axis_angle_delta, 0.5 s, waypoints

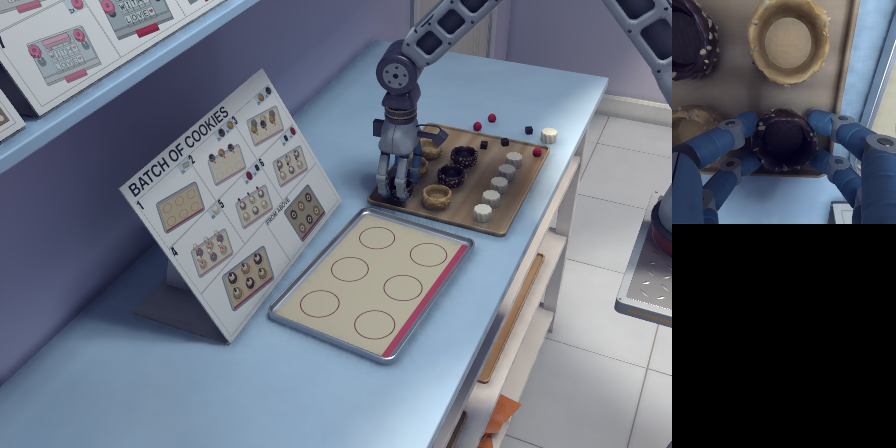R 833 91 890, 0 0 -100, -8 100 0, 38, tips 19 -28 146, 18 27 146, -18 28 146, -18 -28 146. Camera 328 1240 1743, 39 -69 -60, -88 -46 -5

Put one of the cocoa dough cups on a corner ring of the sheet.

position: -0.1 1.4 5.1; gripper: 2.3; thumb: 0.0 0.8 -0.2; index: 0.0 -1.1 -0.3; middle: 0.0 -1.2 -0.3; ring: 0.0 1.1 -0.3
